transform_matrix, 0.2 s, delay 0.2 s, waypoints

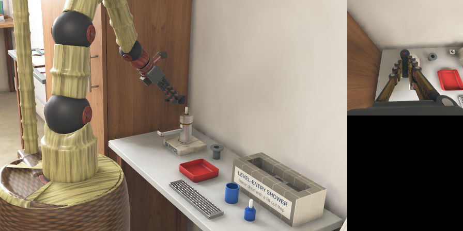R 566 297 220, 67 0 -74, 0 -100 0, 17. Base. Camera -379 -1190 810, 50 79 -36, 85 -53 3
matrix: 0.739 0.000 0.674 0.566 -0.001 -1.000 0.001 0.297 0.674 -0.002 -0.739 0.220; gripper: 0.017
base: 0.000 0.000 0.000

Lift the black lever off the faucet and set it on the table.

matrix: 0.733 -0.019 0.680 0.553 -0.013 -1.000 -0.014 0.352 0.681 0.002 -0.733 0.150; gripper: 0.010
